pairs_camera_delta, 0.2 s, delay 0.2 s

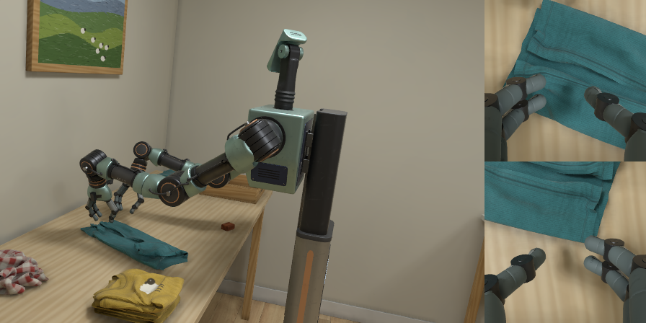R -455 182 1775, -26 95 -16, -93 -21 30, 39, tips 0 -29 146, 12 28 147, -12 27 147. L -500 201 1644, -2 84 54, 94 20 -28, 39, tips 0 29 146, 12 -28 147, -12 -28 147. Base. Camera 646, 12 -97 -19

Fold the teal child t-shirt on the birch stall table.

R: position x=+0 y=+0 z=+1 rotation rx=-0.1 ry=+0.0 rz=+0.0 grip=+1 thumb thumb_x=+0 thumb_y=+0 thumb_z=+0 index index_x=+0 index_y=+0 index_z=+0 middle middle_x=+0 middle_y=+0 middle_z=+0 | L: position x=+0 y=+0 z=+1 grip=+1 thumb thumb_x=+0 thumb_y=-1 thumb_z=+0 index index_x=+0 index_y=+0 index_z=+0 middle middle_x=+0 middle_y=+0 middle_z=+0 | base forward=+30 left=+107 turn_left=-8.9
